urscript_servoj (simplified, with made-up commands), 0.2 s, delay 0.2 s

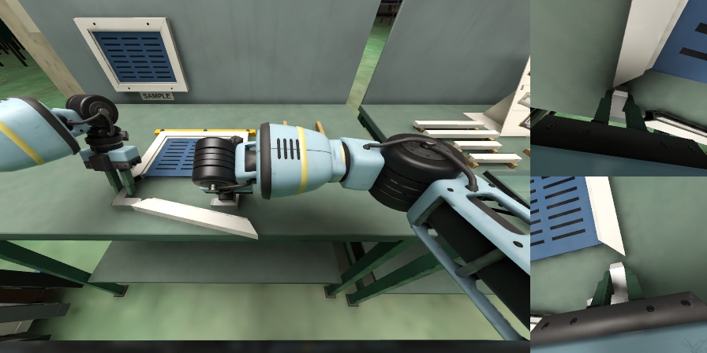R joints 116 0 -90 92 -121 90 92, 519 83 18, 44 0 -90, -1 -100 0, 23. L joints 121 51 -94 76 -80 105 25, 523 391 21, -35 0 -94, -1 -100 0, 23. Torso joints 357. Base. Head 0 47. Camera 211 0 408, 68 0 -73, 0 -100 0
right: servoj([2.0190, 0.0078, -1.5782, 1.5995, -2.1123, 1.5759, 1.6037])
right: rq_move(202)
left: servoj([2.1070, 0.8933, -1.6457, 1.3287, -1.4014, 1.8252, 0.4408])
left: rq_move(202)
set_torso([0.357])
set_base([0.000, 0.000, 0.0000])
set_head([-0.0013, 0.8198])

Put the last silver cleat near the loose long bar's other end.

right: servoj([2.0213, 0.0163, -1.5767, 1.5725, -2.1104, 1.5623, 1.5714])
right: rq_move(227)
left: servoj([2.1043, 0.8590, -1.6430, 1.2728, -1.4041, 1.8280, 0.4209])
left: rq_move(225)
